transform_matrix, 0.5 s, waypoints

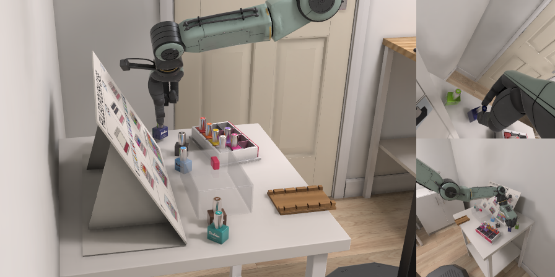R 664 -193 70, -1 0 -100, -14 -99 0, 4, tips 20 39 148, 22 73 150, 8 53 88, -13 48 78. Base. Camera 865 1152 632, -22 -88 -42, -97 23 2
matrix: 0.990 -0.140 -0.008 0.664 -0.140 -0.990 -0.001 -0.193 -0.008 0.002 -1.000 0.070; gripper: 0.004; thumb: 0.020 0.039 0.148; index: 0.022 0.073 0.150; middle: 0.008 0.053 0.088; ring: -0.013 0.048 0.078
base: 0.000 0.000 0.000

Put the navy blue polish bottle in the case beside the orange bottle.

matrix: 0.983 0.164 -0.079 0.642 0.164 -0.986 -0.005 -0.181 -0.079 -0.008 -0.997 0.133; gripper: 0.000; thumb: 0.020 0.047 0.146; index: 0.022 0.065 0.148; middle: 0.008 0.053 0.080; ring: -0.013 0.049 0.072
